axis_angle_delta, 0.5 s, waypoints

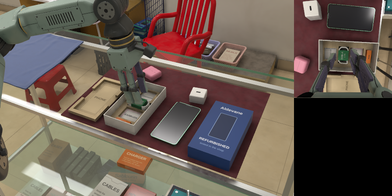R 618 -152 963, 1 -20 -98, -100 -3 0, 42. Camera 29 -542 1498, 67 41 -62, 48 -87 -6

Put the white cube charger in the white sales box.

position: 1.7 -2.6 1.9; rotation: -0.09 -0.01 1.00 21.2; gripper: 5.4
